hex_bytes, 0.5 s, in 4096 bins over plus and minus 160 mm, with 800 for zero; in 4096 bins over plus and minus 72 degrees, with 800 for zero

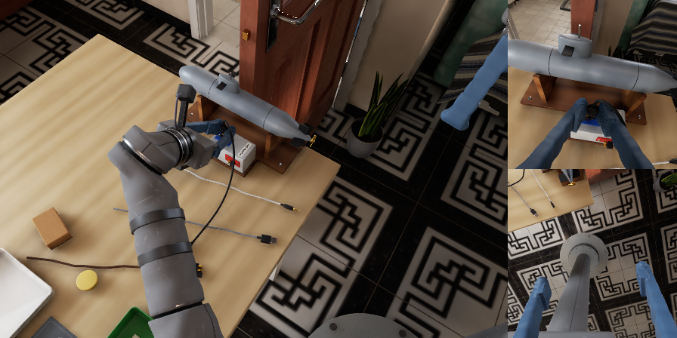R 316 382 375, 0 100 0, 66 0 75, 124. L -35 657 503, 44 59 67, 84 -1 -54, 15. Camera 757, 4 85 53, 100 -4 0

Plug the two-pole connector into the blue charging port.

80080080080080080000076080786480C7F980AFF1
